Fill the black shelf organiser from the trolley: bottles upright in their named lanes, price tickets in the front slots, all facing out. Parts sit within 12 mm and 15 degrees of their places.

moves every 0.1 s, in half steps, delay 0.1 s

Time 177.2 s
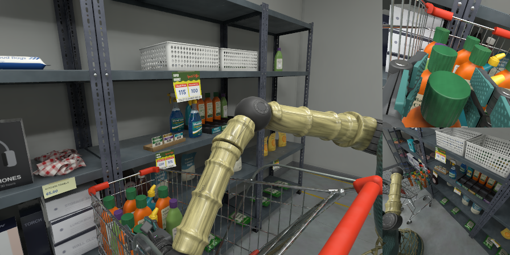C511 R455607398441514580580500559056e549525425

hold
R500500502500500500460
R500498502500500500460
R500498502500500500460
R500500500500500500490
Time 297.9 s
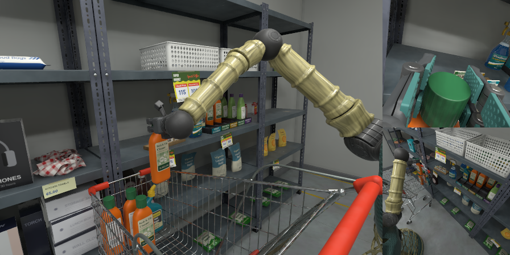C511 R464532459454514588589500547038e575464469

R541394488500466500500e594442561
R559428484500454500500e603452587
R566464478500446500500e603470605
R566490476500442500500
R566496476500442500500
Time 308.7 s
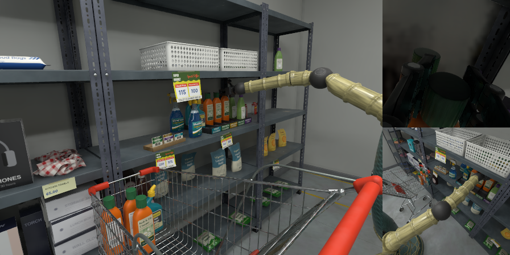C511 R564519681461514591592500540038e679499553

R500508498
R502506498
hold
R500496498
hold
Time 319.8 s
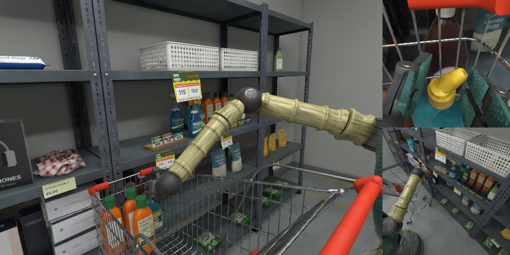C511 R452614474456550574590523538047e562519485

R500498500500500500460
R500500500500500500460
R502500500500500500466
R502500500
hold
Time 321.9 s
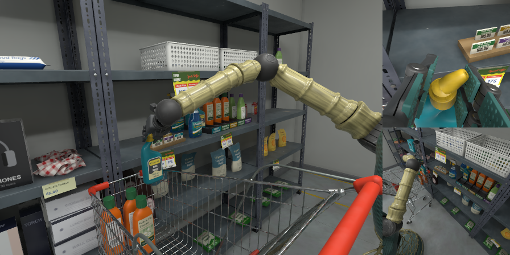C511 R456545469456550574590523538033e580484487

R536382503500488500500e557442531
R571406509500476502500e585436568
R601440510500464502500e611442604
R618468513500458500500e620460623
R622486514498458498500e623482629
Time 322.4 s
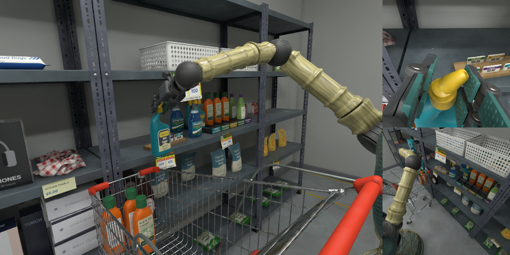C511 R470518470442549565581524554033e600468501

R620494513500458498500e619500625
R611494509500462498500e611514614
R585496508498472498500
R553498505498482498500
R522500500
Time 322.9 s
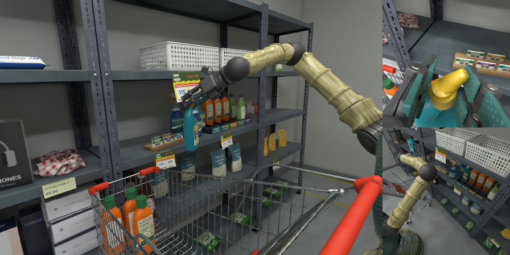C511 R499516473424549542558523578033e630468532

R506500497500498500500
hold
R502498500
hold
hold
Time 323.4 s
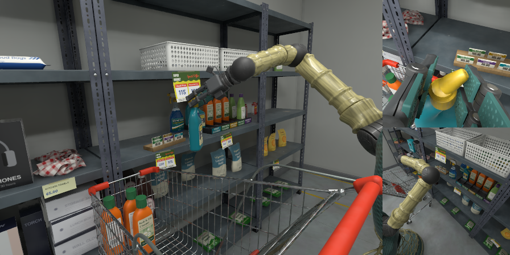C511 R503516474422550537554523581033e633469535

hold
B500500497
B500500486
B500500472
R504496504 B500500459
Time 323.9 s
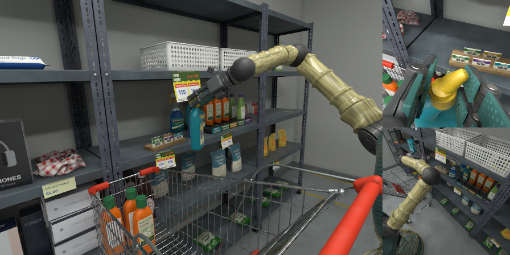C511 R505516479423550540556523579033e636469536

R504496504 B500500448
R504496502 B500500439
B500500432
B500500428
B500500427
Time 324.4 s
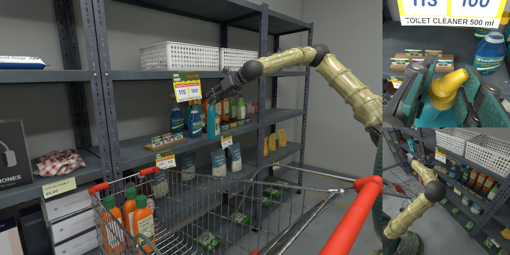C511 R530516520434550556572524565033e667469546

R502496498 B500500429
B500500434
B500500442
B500500452
R497496494 B500500464
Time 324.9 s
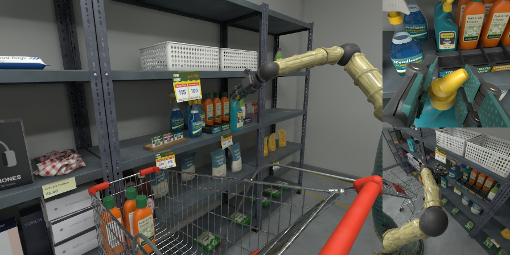C511 R564516555448550569585524547033e707469548

B500500477
hold
R495498494
hold
hold
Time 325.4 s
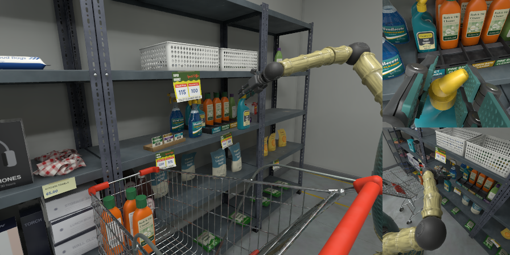C511 R575516563454550573589523540033e718469546

hold
hold
R500496498
hold
hold
hold
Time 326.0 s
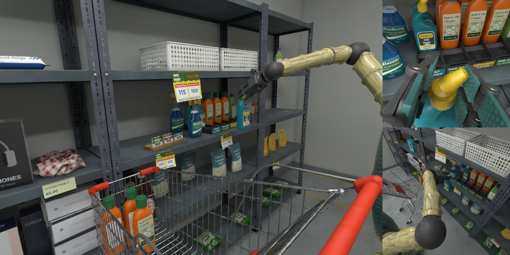C511 R575516563454550573589524540033e718469546

R486496505502500502500
R467496515504500502500
R443498538511498505500
R425500559515498509500e443514512
R419502576517498510500e437524516
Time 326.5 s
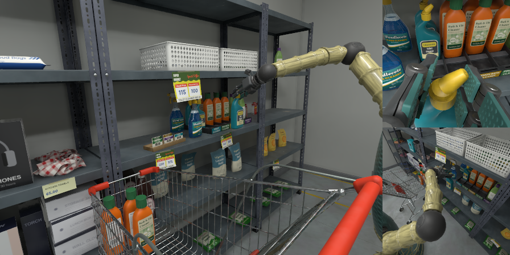C511 R566516570452545575588524542033e712469546

R416502584517496512500e433526515
R416500584515496511500e433526513
R417498580e428526507
R423496574504500504500e430524505
R432494565e438522502
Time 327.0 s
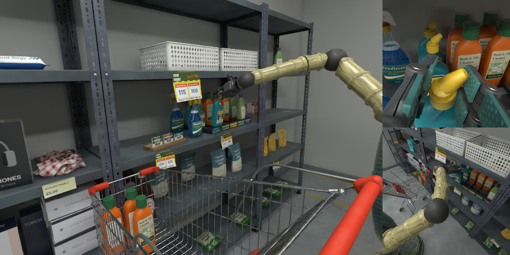C511 R542517593448534579585525545033e693475549

R452494547
R471496529
R487494511
hold
R502494498
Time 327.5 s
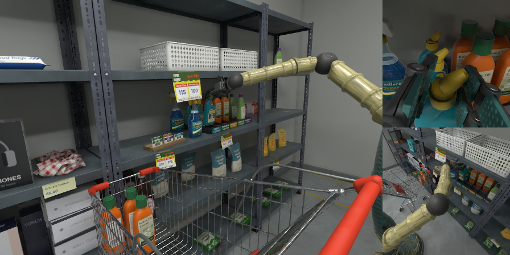C511 R532517603448533579585526545033e681479549

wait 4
R502494496
hold
hold
R502496498
hold
R500498500
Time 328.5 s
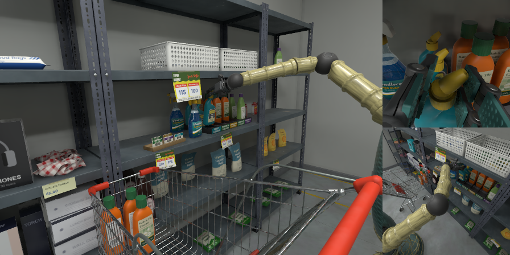C511 R533517603448533579585526545033e681479549

R498500502500500498500
R496502504498500498500
R494502505496500498500
R496504504496498498500
R496504504498498498500
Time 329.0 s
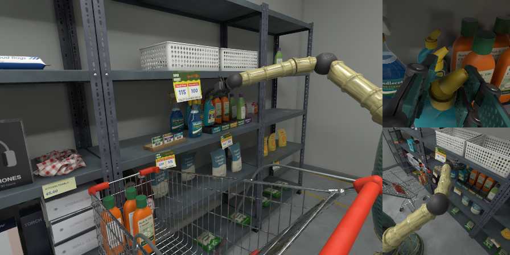C511 R532518604449536578586525545033e680480549

R496504504498500498500
R496502504498500498500
R496502504496500498500
R496502504496500498500
R496502504498500496500
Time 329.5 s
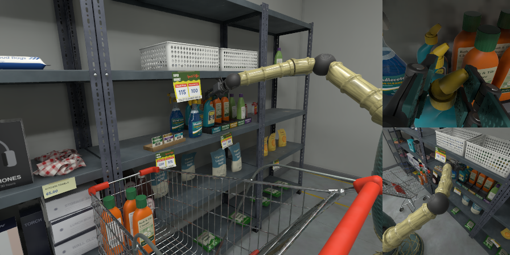C511 R531520606449540576586525544033e679481549

R496504504498500496500
R496502502496500498500
R496502502496500498500
R496504504498500498500
R496506504498500498500
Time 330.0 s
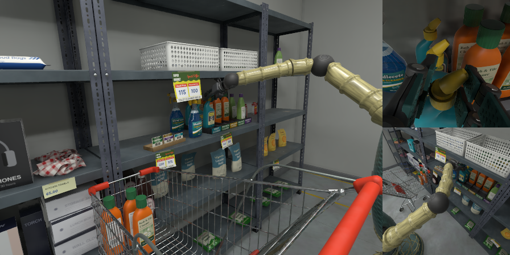C511 R529522608450544575587524543033e676482549

R496504504496500498500
R496502504496500498500
R496502502498500498500
R496504502498500498500
R498504502498500498500
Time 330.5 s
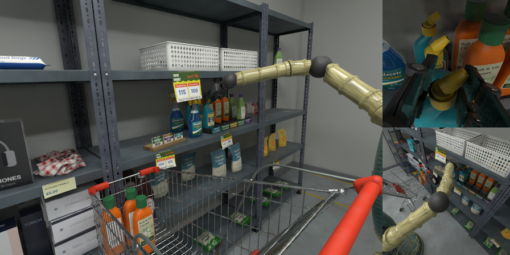C511 R528524610451548573587524543033e674484550

R500504502498498498500
R500506500
R500508500
R500508498
R500506498
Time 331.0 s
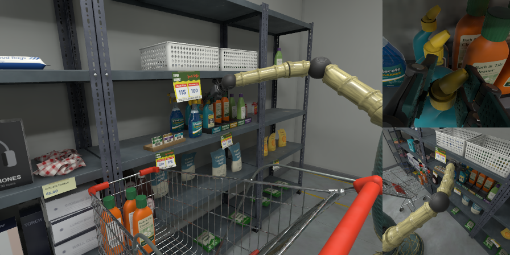C511 R528527611451550572587523543033e674485550

R502502498e499508506
hold
R500498498
hold
R500498498
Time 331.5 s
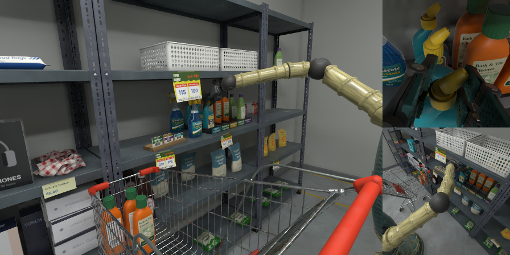C511 R528528611451549572587523543033e674486551

hold
hold
hold
R500496498500500500500
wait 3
R500498498500500500521
hold
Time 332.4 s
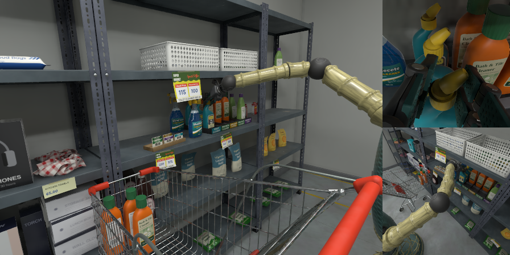C511 R528528611451549572587523543033e674486551

hold
hold
hold
R507500489
R514500477500502502500
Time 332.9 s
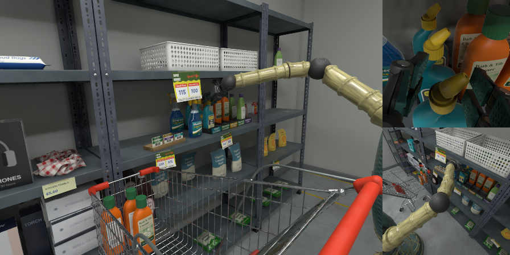C511 R528528611451549572587523543054e674486551

R528498457504502504500
R544500437509502505500e548476499
R563498426509502505500e564474502
R577498422507502505500e572474501
R581496420506506503500e566472496
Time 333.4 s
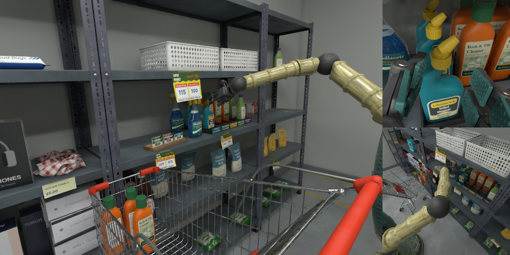C511 R540528595450543576587524543054e684480551

R580492418506514503500e549468487
R580486418508524503500e526458473
R580482418513536505500e500452460
R579480420517540504500e483450451
R573482427516538502500e479454452
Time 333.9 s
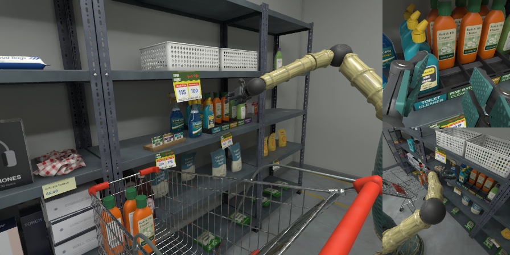C511 R563524573465532588593526527054e695470546

R559486444510528501500
R539492464506518501500
R521496484504510500500
R505500493
hold
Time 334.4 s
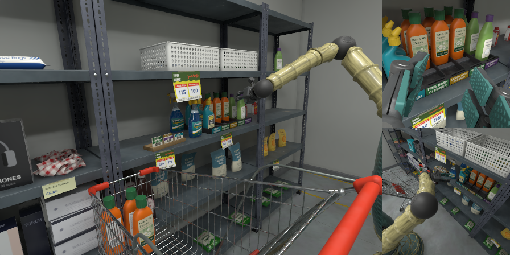C511 R574522563481525595596526513054e693462537

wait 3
R500500500
hold
R498500500
R498500500
hold
hold
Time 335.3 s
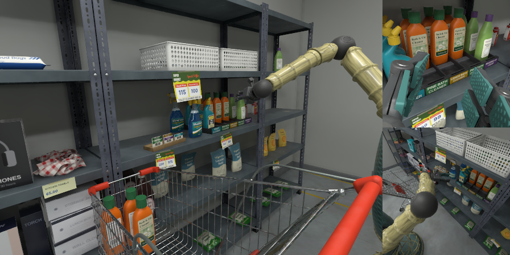C511 R574522562481525595596526512054e692462537

R487508493498496498500
R467520487496490496504
R438534480495482492500e465516507
R415548472493472489504e453522509
R402560467493468487500e444526507
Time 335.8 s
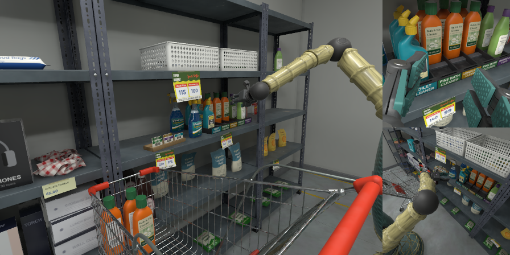C511 R564528559473529592595522521060e687464537

R396560464492466485503e440528506
R394560462494464484500e442530506
R394562462494462484503e442532506
R396562464494462484500e442536506
R396562462494462484503e442538502
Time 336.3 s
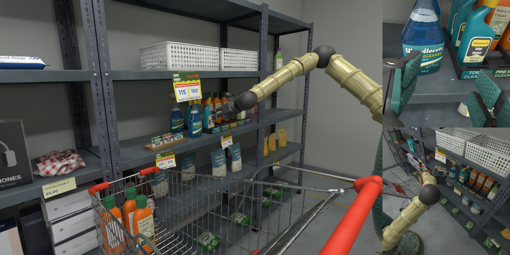C511 R536545549451540577586510550067e670472538

R394562462496462484500e440540500
R396558466499462486500
R397550476499468488500
R400540486499478492500
R405528497500488496500
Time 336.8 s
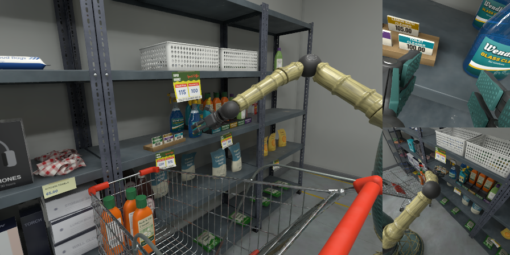C511 R507560541436549559568501573070e652482537

R414518506500494500500e440542484
R434510508
R457506508
R478500504
hold
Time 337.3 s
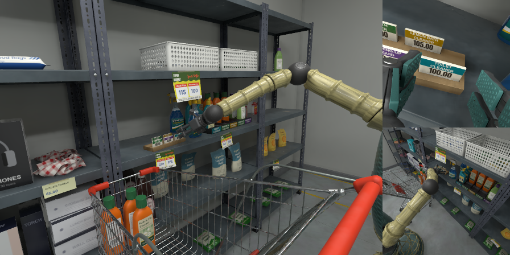C511 R488564543434550556565500576070e637492532

hold
hold
hold
R487504507
R475508516
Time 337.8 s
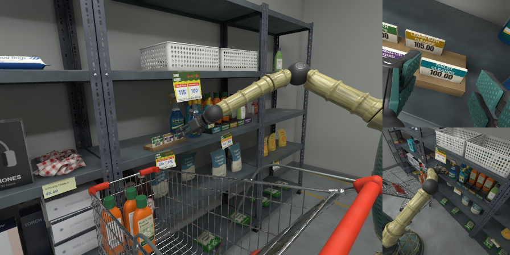C511 R488564543434550556565501576070e636492532

R470510521
R472506521
R478502518
R481500516
R489500507
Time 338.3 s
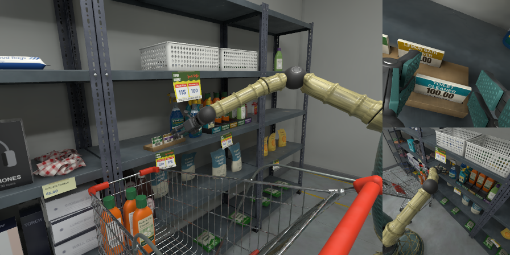C511 R481566549434550556565501576070e631497530

R496500498
hold
hold
R500500500500500500484
hold
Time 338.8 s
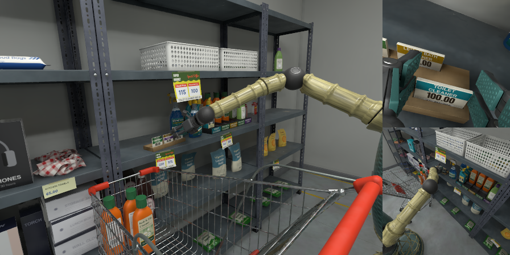C511 R480566549434550556565501576070e630498530

hold
hold
hold
hold
R500498500
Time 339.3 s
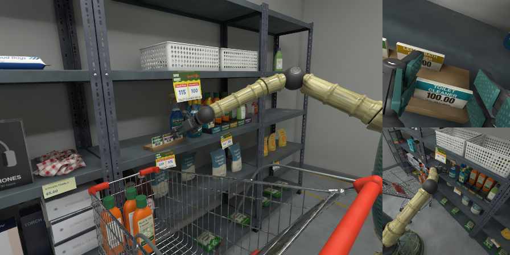C511 R479566549434550556565501576065e630498530

R500486500e504500504
R502472498
R511470489
R524476478
R546486457
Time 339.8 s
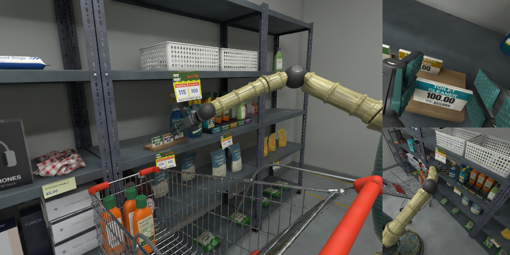C511 R481561547434550556565501576065e632496530

R567494443500502498500e539460508
R581494448
R587494467
R589492507498504500500
R587488546e576480541
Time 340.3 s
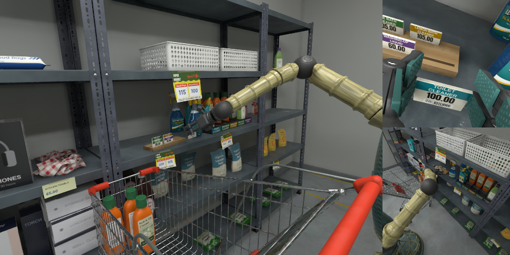C511 R501559536434550557566500576065e644484532

R589488570500504498500e587486548
R592488580500504498500e593490547
R592484580500504500500e597492545
R590484580500504500500e596494541
R590484582500506498500e596496537
